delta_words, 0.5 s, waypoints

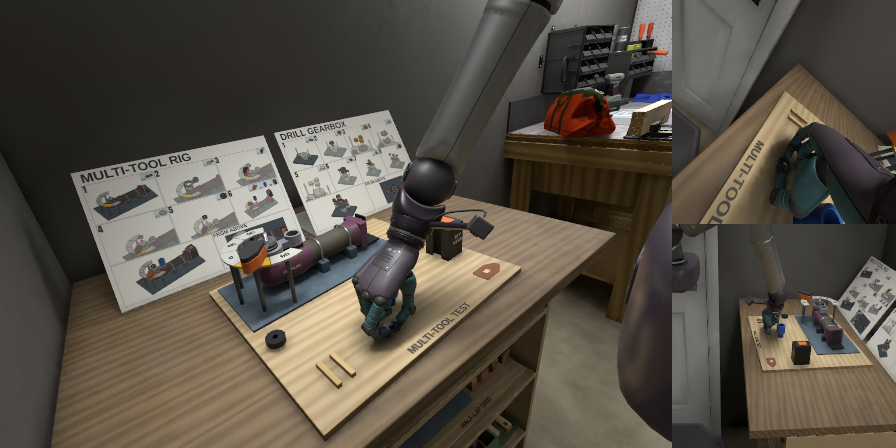R 44 361 396, 0 100 0, -78 0 -63, 12, tips 18 27 107, 18 65 108, 6 44 68, -10 40 61, -21 39 55. Base. Camera 373, -5 40 92, 99 12 0

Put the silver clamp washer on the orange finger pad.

R left 1 up 11 near 1 close 12t500502498i501495498m500501497r500501498l500501498 B500500500
